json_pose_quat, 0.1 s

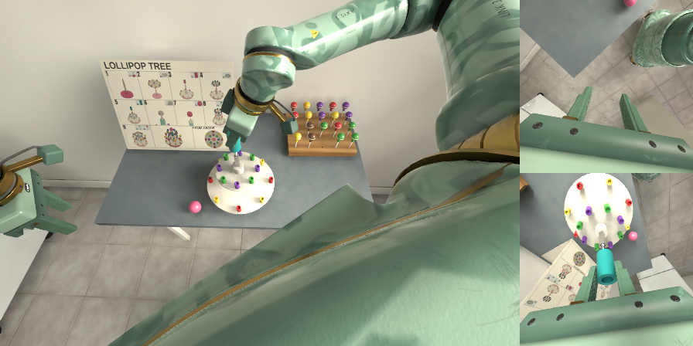R 398 -160 269, 28 24 -93, -64 77 1, 29. L 432 219 233, 0 0 -100, -100 -2 0, 48. Base. Head -33 60. Camera 102 -37 639, 42 -28 -86, -55 -83 0
{"right": {"position": [0.398, -0.160, 0.269], "rotation": [0.178, -0.335, 0.923, 0.068], "gripper": 0.029}, "left": {"position": [0.432, 0.219, 0.233], "rotation": [0.001, 0.715, -0.700, 0.001], "gripper": 0.048}, "base": [0.000, 0.000, 0.000], "head": [-0.583, 1.040]}

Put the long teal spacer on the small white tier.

{"right": {"position": [0.398, -0.160, 0.257], "gripper": 0.000}, "head": [-0.580, 1.041]}
